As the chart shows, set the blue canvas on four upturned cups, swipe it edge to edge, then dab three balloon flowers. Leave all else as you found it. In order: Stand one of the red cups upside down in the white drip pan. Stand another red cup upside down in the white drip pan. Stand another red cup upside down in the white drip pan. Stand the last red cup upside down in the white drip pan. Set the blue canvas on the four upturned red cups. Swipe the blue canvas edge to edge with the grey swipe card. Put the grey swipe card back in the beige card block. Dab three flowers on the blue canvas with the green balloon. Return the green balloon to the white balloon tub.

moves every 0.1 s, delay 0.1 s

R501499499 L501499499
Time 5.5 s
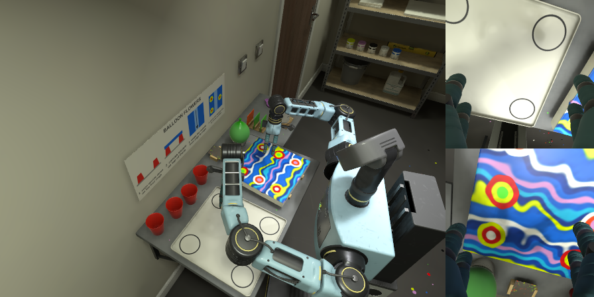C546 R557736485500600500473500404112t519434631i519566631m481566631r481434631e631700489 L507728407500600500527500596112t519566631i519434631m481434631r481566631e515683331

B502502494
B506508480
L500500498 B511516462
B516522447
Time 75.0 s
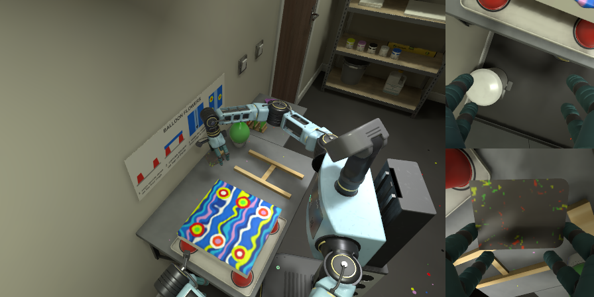C546 R496739465521598498463510592084t519451631i519552631m481536631r481461632e560695488 L472739324505596528598500481100t519558631i519442631m481442631r481558631e533696266

R487487419502532487500e459479454
R487488419502532488500
R487489419502532488500
R487489419503532488500
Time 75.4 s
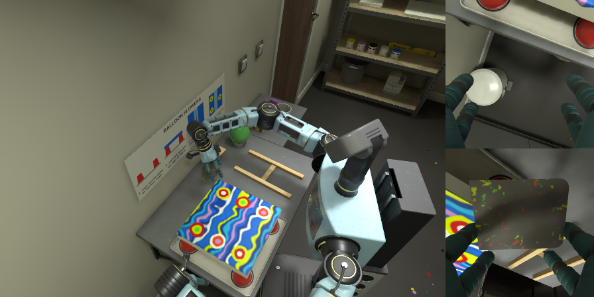C546 R492735439533594492498510600084t519451631i519552631m481536631r481461632e546688475 L472739324505596528598500481100t519558631i519442631m481442631r481558631e533696266

R487490419502532488500
R488490422502531488500
R489491427502529489500
R492493441502524491500
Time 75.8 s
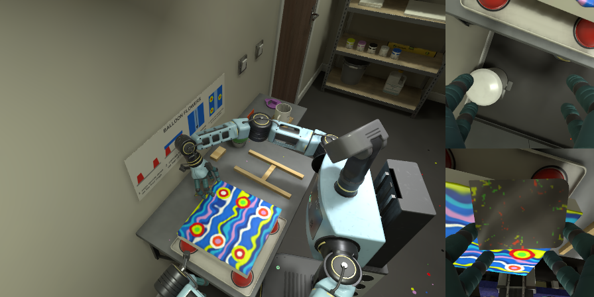C546 R488732414541589482533504594084t519451631i519552631m481536631r481461632e537687457 L472739324505596528598500481100t519558631i519442631m481442631r481558631e533696266

R495495457501518494500
R498496475
hold
hold
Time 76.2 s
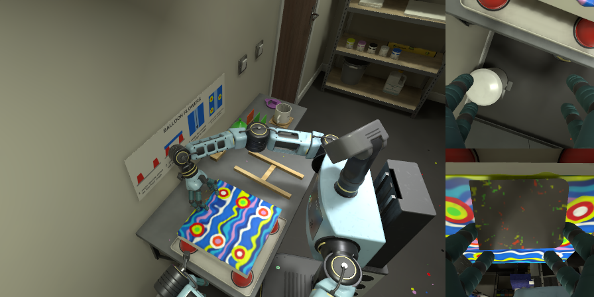C546 R486730400543587475550500587084t519451631i519552631m481536631r481461632e533688443 L472739323505596529598500481100t519558631i519442631m481442631r481558631e533696266

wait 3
R502500501
R502500502
R503501503
hold
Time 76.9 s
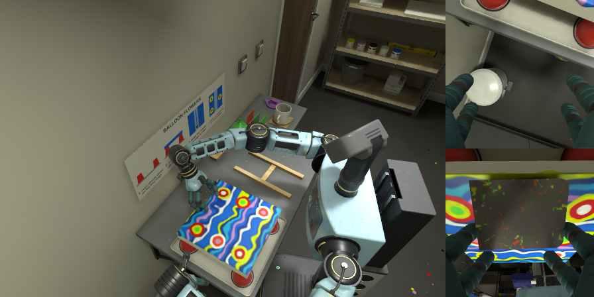C546 R486730399543587475550500586084t519451631i519552631m481536631r481461632e533688442 L472739324505596529598500481100t519558631i519442631m481442631r481558631e533696266

hold
hold
hold
R502504501
R502509501501500499500
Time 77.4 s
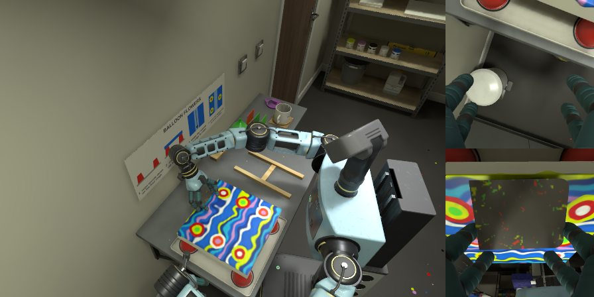C546 R486730399543587475550500586084t519451631i519552631m481536631r481461632e533688443 L472739324505596529598500481100t519558631i519442631m481442631r481558631e533696266

R503516501
R504520499
R509518496501500500500
R514513493
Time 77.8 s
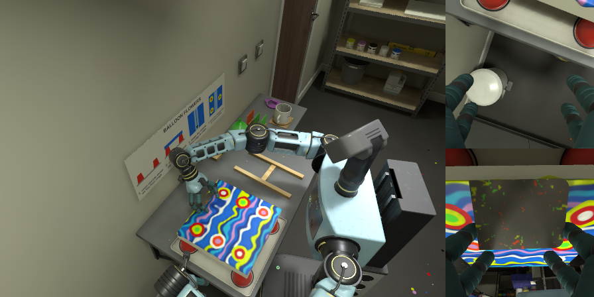C546 R486734399544587476550499586084t519451631i519552631m481536631r481461632e533690443 L472739324505596529598500481100t519558631i519442631m481442631r481558631e533696266

R523508488
R531503484
R539501479
R544499476
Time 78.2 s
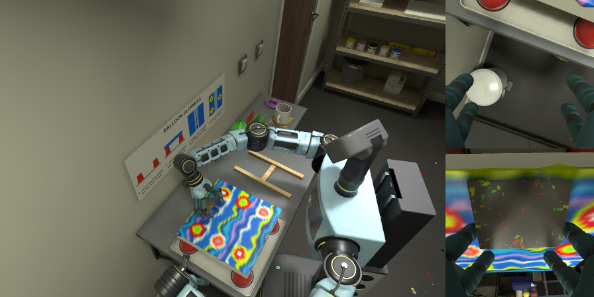C546 R491738396544587477550498586084t519451631i519552631m481536631r481461632e534691448 L472739324505596529598500481100t519558631i519442631m481442631r481558631e533696266

R546499474e506499519
R547499474e505497514 Le499502503
R547499474
R547500474
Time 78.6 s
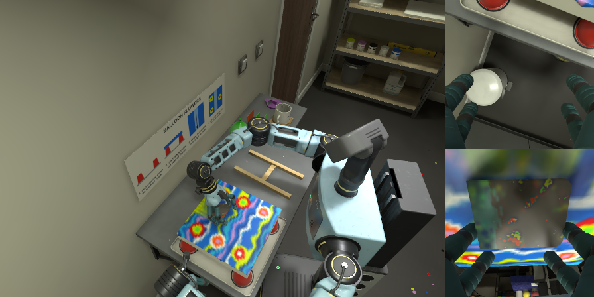C546 R505738388543587477550498586084t519451631i519552631m481536631r481461632e536691455 L472739324505596529598500481100t519558631i519442631m481442631r481558631e533696266

R547499473
R548499473
R548499473
R548499473
